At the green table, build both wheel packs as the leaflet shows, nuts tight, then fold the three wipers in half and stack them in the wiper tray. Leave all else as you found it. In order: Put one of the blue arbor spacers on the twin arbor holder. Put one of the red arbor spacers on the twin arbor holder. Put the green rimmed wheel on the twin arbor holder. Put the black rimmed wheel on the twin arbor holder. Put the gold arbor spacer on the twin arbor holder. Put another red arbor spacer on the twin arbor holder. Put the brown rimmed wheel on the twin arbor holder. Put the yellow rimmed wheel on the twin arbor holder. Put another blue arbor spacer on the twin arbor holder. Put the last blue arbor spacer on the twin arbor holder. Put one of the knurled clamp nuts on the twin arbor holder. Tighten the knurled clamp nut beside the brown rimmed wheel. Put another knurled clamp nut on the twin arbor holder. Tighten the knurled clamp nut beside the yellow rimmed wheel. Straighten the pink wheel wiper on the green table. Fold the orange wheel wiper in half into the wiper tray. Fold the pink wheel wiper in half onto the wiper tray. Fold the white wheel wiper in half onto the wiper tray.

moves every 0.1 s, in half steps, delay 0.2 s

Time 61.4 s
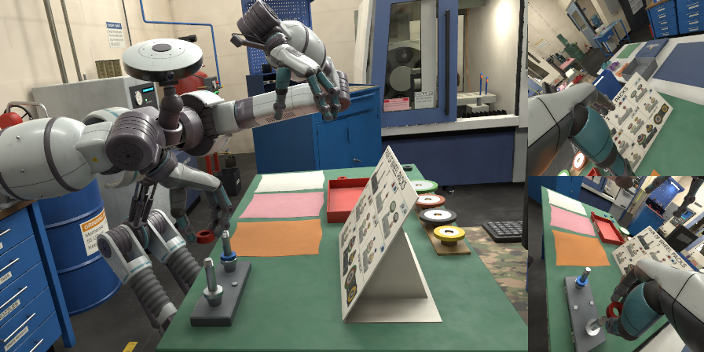C516 R458584459500600501580499560031t521531653i530582654m505583654e329540450 L520534509500600500418500558119t521514652i530370654m506370654e554535609

R500532503
R500532503
R500526503
R500520500
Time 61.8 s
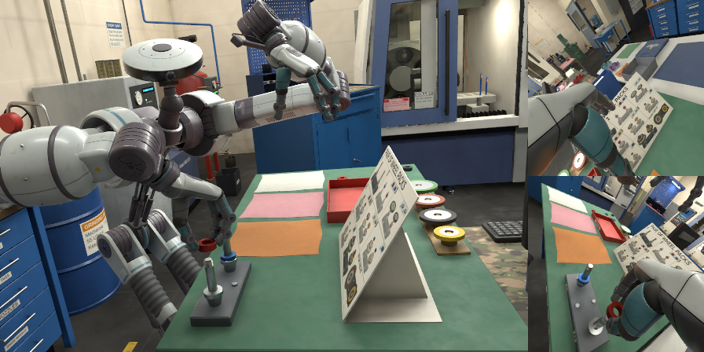C516 R459589459500600500580500560031t520531653i530582654m506584655e329541450 L520534509500600500418500558119t521514652i530370654m506370654e554535609

R500514500
hold
hold
hold
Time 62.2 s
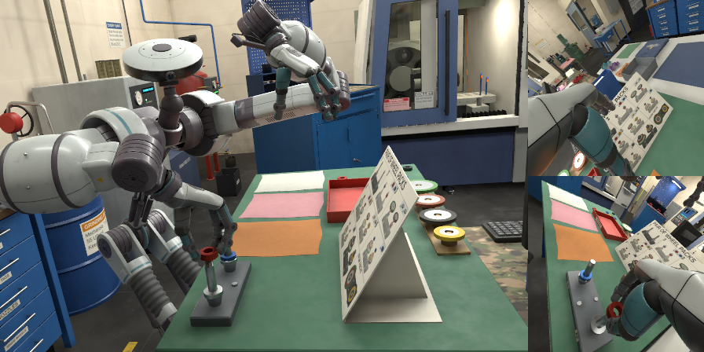C516 R459594460500600501580500560031t520531653i530582654m506584655e329542450 L520534509500600500418500558119t521514652i530370654m506370654e554535609

R500502500
R500504500t501512497
R500506500
R500506500
R500508500
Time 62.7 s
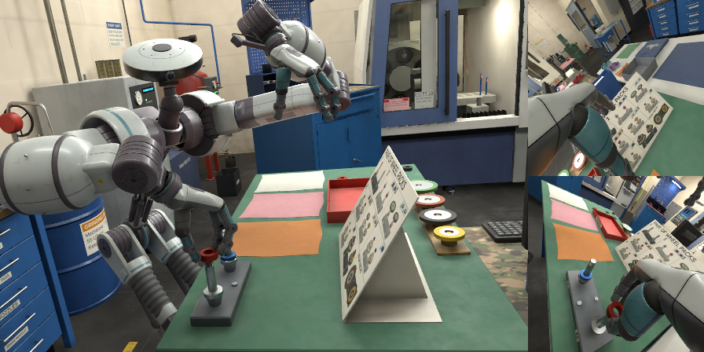C516 R459595460500600501580499560031t520531653i530582654m506584655e329542450 L520534509500600500418500558119t521514652i530370654m506370654e554535609

R500508500
R500510500
R501510501
R500500500
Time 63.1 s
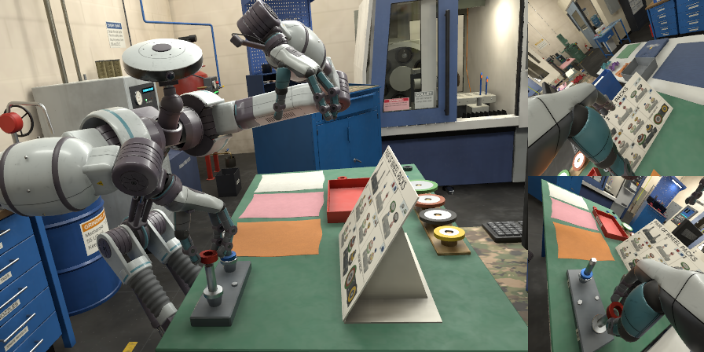C516 R458596460500600500580500560031t520531653i530582654m506583655e329542450 L520534509500600500418500558119t521514652i530370654m506370654e554535609

R503496500t502513498i500494499
hold
hold
hold
